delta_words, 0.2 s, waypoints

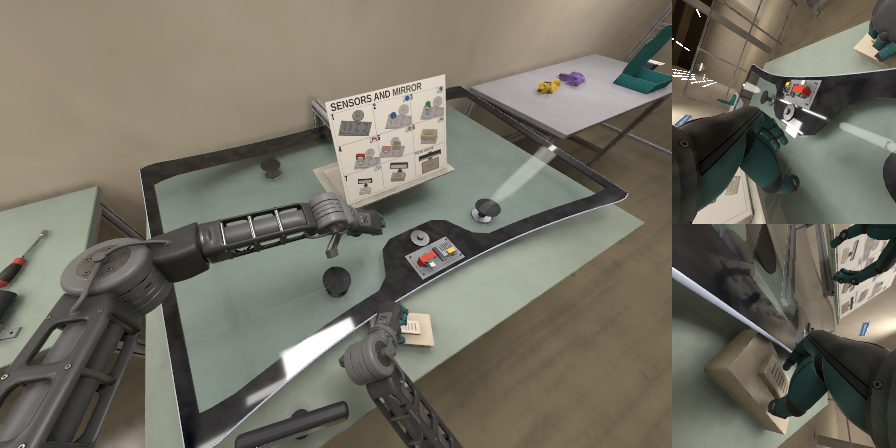R 176 660 147, 60 80 -4, 8 0 100, 33, tips 15 13 125, 15 80 126, 6 43 74, -10 40 66. L 80 551 384, -4 90 42, -99 1 -10, 51, tips 15 -14 124, 21 -79 125, 4 -80 126, -13 -80 122. Base. Camera 1569, 0 80 60, 100 0 0

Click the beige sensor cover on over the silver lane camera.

R right 1 down 4 away 1 tipaway 0 close 6t501507500i500494500m500500500r500500499 L right 1 away 1 cw 1 close 1t500500500 B500500500
